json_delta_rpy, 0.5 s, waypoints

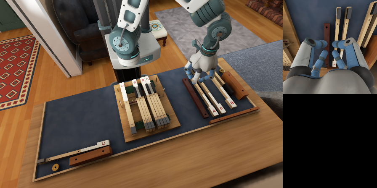R 404 278 101, -1 0 -100, 72 70 -1, 29, tips 0 -24 157, 23 0 157, 0 24 157, -23 0 157. Base. Camera 751 -75 621, -55 11 -83, 29 96 -6

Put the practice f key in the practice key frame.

{"arm": {"position": {"x": -14.0, "y": 64.5, "z": -36.8}, "rotation": {"roll": 0.0, "pitch": -0.5, "yaw": 0.3}, "thumb": {"thumb_x": 0.0, "thumb_y": 0.1, "thumb_z": 0.0}, "index": {"index_x": 0.5, "index_y": 0.0, "index_z": 0.2}, "middle": {"middle_x": 0.0, "middle_y": 0.6, "middle_z": 0.2}, "ring": {"ring_x": -0.4, "ring_y": 0.0, "ring_z": 0.2}}}
